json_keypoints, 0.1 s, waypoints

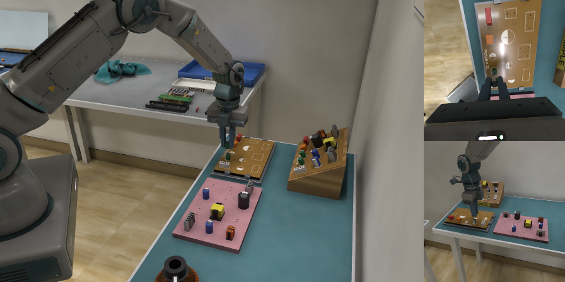R 603 228 83, 0 -1 -100, 81 -59 0, 14. Camera 307 -649 616, 24 84 -49, 96 -28 -2
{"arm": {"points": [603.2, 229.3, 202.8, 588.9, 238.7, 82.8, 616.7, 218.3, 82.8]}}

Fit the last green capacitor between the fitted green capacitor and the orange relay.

{"arm": {"points": [627.8, 263.6, 191.4, 620.4, 269.6, 71.4, 636.9, 257.4, 71.5]}}
